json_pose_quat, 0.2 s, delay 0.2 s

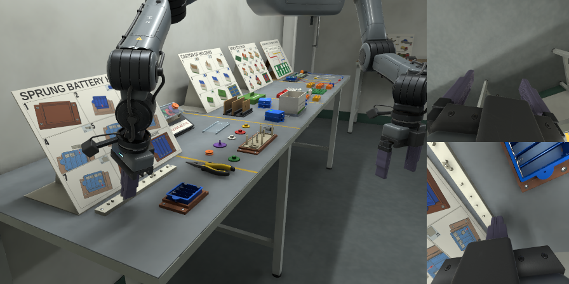R 338 -676 42, -26 -12 -96, 91 32 -28, 0. L 493 -18 37, 0 0 -100, 0 -100 0, 94. Base. Camera 1026 -761 400, -86 37 -34, 40 92 -1
{"right": {"position": [0.338, -0.676, 0.042], "rotation": [0.071, -0.571, -0.809, 0.124], "gripper": 0.000}, "left": {"position": [0.493, -0.018, 0.037], "rotation": [0.000, -1.000, 0.000, 0.000], "gripper": 0.094}, "base": [0.000, 0.000, 0.000]}

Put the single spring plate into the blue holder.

{"right": {"position": [0.355, -0.642, 0.051], "rotation": [0.062, -0.852, -0.512, 0.089]}, "left": {"position": [0.494, -0.018, 0.037]}}
